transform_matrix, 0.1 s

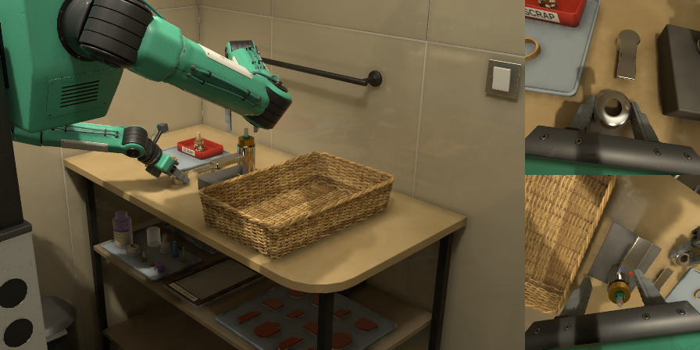R 638 22 208, 0 -1 -100, -57 82 -1, 66. L 567 233 16, 70 -5 -71, -5 -100 2, 52. Base. Camera -595 -1286 771, 66 66 -37, 71 -71 0
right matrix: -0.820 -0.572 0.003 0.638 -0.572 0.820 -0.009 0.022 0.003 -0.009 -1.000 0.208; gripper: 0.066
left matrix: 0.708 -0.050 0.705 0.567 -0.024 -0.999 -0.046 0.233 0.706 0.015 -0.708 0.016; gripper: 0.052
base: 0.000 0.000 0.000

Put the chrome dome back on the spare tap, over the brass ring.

right matrix: -0.756 -0.654 -0.008 0.612 -0.654 0.756 -0.003 -0.016 0.008 0.003 -1.000 0.204
left matrix: 0.708 -0.049 0.705 0.567 -0.024 -0.999 -0.046 0.233 0.706 0.015 -0.708 0.029; gripper: 0.043
